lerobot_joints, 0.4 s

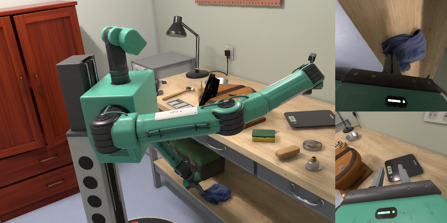R joints 94 -3 -82 39 -46 57 -56, 762 208 1033, 4 86 -50, 100 -5 0, 40. L joints -29 38 -17 73 -8 -11 -33, 257 506 287, 51 9 -86, 84 15 52, 2. Torso joints 498. Camera 521 -1220 1536, -22 90 -38, 98 19 -11
{"right_j1.pos": 94.3, "right_j2.pos": -3.4, "right_j3.pos": -82.4, "right_j4.pos": 39.0, "right_j5.pos": -46.5, "right_j6.pos": 57.3, "right_j7.pos": -56.2, "right_grip.pos": 36, "left_j1.pos": -28.5, "left_j2.pos": 37.9, "left_j3.pos": -17.2, "left_j4.pos": 73.5, "left_j5.pos": -7.5, "left_j6.pos": -10.8, "left_j7.pos": -33.4, "left_grip.pos": 2, "t1.pos": 497.6}

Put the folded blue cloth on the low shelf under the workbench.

{"right_j1.pos": 94.3, "right_j2.pos": -3.3, "right_j3.pos": -82.4, "right_j4.pos": 39.0, "right_j5.pos": -46.5, "right_j6.pos": 57.3, "right_j7.pos": -56.2, "right_grip.pos": 36, "left_j1.pos": -29.0, "left_j2.pos": 38.0, "left_j3.pos": -16.8, "left_j4.pos": 73.8, "left_j5.pos": -7.5, "left_j6.pos": -10.6, "left_j7.pos": -33.3, "left_grip.pos": 2, "t1.pos": 497.5}
